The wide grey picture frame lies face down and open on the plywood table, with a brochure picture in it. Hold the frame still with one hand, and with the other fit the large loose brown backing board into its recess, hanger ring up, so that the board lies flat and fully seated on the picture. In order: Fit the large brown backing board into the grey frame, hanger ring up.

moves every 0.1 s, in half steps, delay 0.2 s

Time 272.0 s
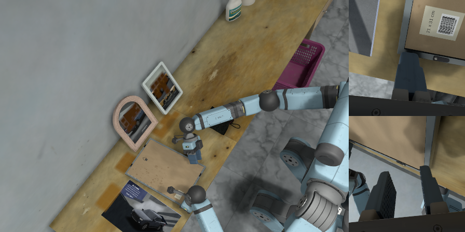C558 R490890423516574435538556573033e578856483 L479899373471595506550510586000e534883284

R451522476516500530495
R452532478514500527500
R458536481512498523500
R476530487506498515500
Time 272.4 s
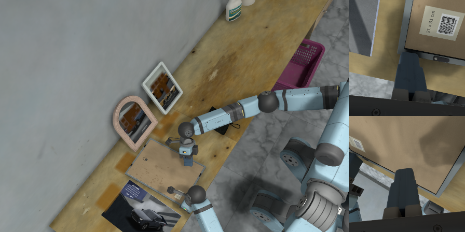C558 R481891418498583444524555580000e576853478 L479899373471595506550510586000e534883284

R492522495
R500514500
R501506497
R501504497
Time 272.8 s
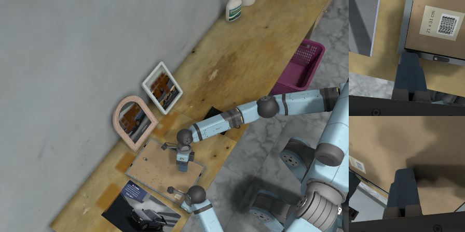C558 R475898415489585448517553583000e575852471 L479899373471595506550510586000e534883284

R502504496
R501496497
R501490497
R499490498
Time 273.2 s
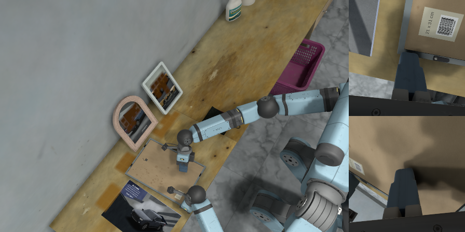C558 R475898415489585448517553583000e575852471 L479899373471595506550510586000e534883284

hold
hold
hold
R511482503500500500536 L500496500
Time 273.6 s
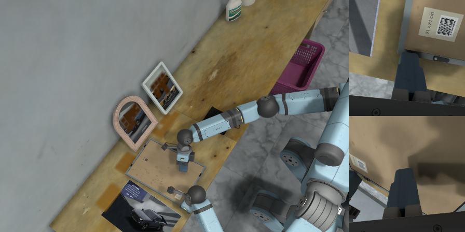C558 R475896414489585448517553583000e574852472 L479899373471595506550510586000e534883284

R526460505500500500540 L500484500500500500519
R542446512500500500540e518514569 L500454500e481480500
R554438512500500500540 L506430499500500500540e468454489
R565442515499500498540 L528422493500500500540e466432471
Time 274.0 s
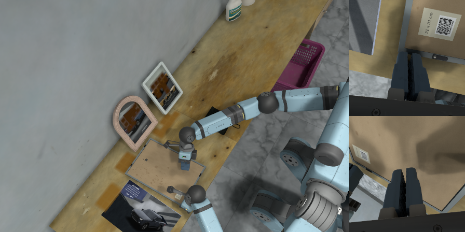C558 R479891415489585448517553583015e575852477 L479897373471596506550510586015e534882284

R569448515499500498540 L547426486500500500540e478428459
R558462512499500498529 L554446484499500498535e488436461
R542476508 L546468487e494444466
R524490505 L528486493e498466478
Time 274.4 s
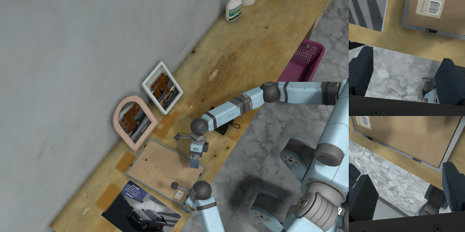C558 R493878418489585448517553583093e581855494 L486880371470595506550510586090e528870279

hold
hold
hold
hold
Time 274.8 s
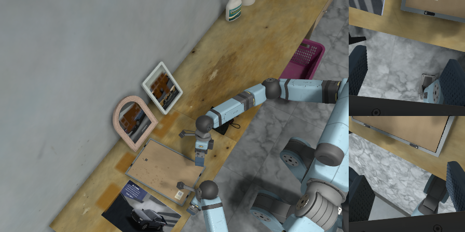C558 R497876419490585448517553583094e583856499 L491878370471596506550510586094e527862274

hold
hold
R501500497
hold
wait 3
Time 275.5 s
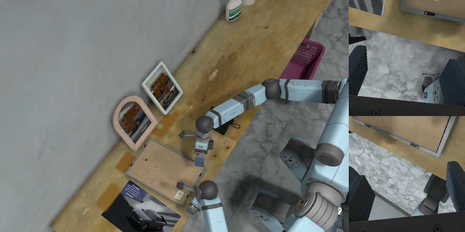C558 R497876419490585448517553583094e583856499 L491878370471596506550510586094e527862274

hold
hold
hold
hold
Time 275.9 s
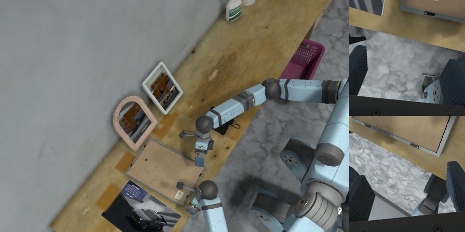C558 R497876419490585448517553583094e583856499 L491878370471596506550510586094e527862274

hold
hold
hold
hold
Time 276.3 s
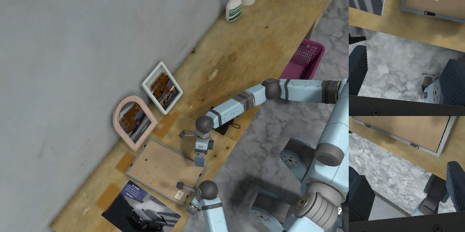C558 R497876419490585448517553583094e583856499 L491878370471596506550510586094e527862274

done
